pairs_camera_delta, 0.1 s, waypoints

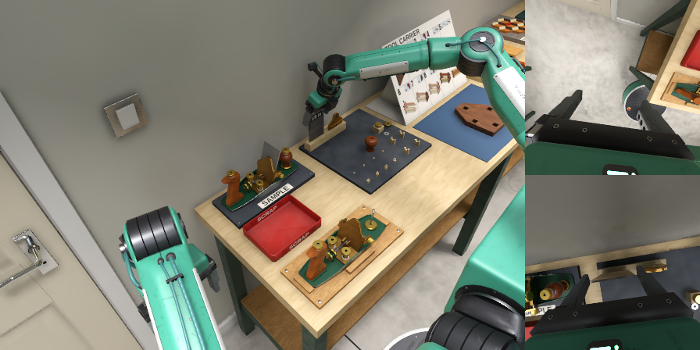R 181 -199 1297, -14 51 85, 76 -49 43, 88. L -134 238 691, 9 72 69, 72 -52 46, 110. Base. Camera 894, -9 -72 -69

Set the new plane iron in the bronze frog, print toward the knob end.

R: position x=+0 y=+0 z=-1 rotation rx=+0.0 ry=+0.2 rz=-0.3 grip=-39 | L: position x=+0 y=+0 z=+0 rotation rx=+0.0 ry=-0.1 rz=+0.1 | base forward=+0 left=+0 turn_left=+0.0
